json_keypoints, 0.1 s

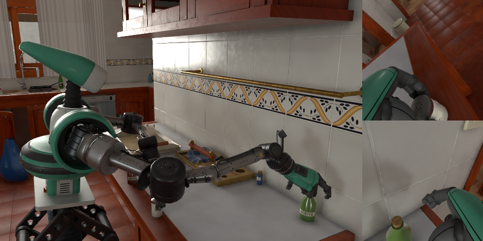R 696 -497 129, 45 28 -85, 57 -82 3, 96, tips 15 -12 123, 23 105 124, 6 106 125, -10 41 66, -21 39 59. L 272 -211 49, 0 -4 -100, -3 100 -4, 30, tips 17 -24 124, 24 -69 125, 7 -69 125, -10 -43 56, -22 -42 51. Base. Camera -87 -1137 591, 43 87 -23, 90 -45 -1
{"right": {"points": [642.0, -530.1, 230.5, 662.8, -448.9, 126.9, 728.7, -544.3, 130.3], "thumb": [14.8, -12.1, 122.8], "index": [23.4, 105.4, 124.0], "middle": [6.1, 106.4, 125.3], "ring": [-9.7, 40.7, 65.9], "little": [-21.0, 39.0, 59.5]}, "left": {"points": [272.3, -206.7, 168.6, 271.1, -186.2, 47.8, 272.5, -236.1, 49.6], "thumb": [16.6, -23.9, 124.2], "index": [23.7, -68.6, 125.3], "middle": [6.9, -69.0, 125.0], "ring": [-9.8, -42.9, 56.2], "little": [-21.7, -41.6, 51.1]}, "base": [0.0, 0.0, 0.000]}

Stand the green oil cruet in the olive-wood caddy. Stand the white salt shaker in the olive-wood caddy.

{"right": {"points": [645.1, -528.9, 226.0, 665.9, -447.7, 122.4, 731.8, -543.1, 125.8], "thumb": [14.8, -9.1, 123.8], "index": [23.4, 102.4, 125.0], "middle": [6.1, 102.4, 125.3], "ring": [-9.8, 40.8, 65.7], "little": [-21.6, 39.2, 59.1]}, "left": {"points": [272.3, -206.7, 168.9, 271.3, -193.5, 48.3, 272.3, -228.8, 49.6], "thumb": [17.6, -48.9, 116.2], "index": [21.7, -54.7, 121.3], "middle": [6.4, -56.9, 120.8], "ring": [-10.0, -42.3, 55.8], "little": [-21.1, -40.7, 51.6]}, "base": [-0.1, -0.2, 0.000]}
